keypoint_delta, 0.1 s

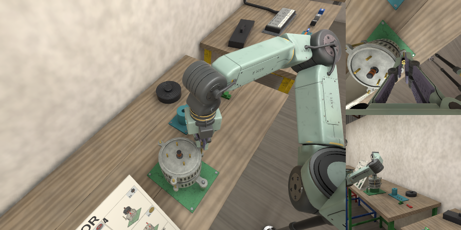R 36 518 286, 0 100 0, 99 0 12, 6. Base. Camera 700, -8 79 60, 100 10 0

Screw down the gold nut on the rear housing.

R500500501507500512493500489 B500500500
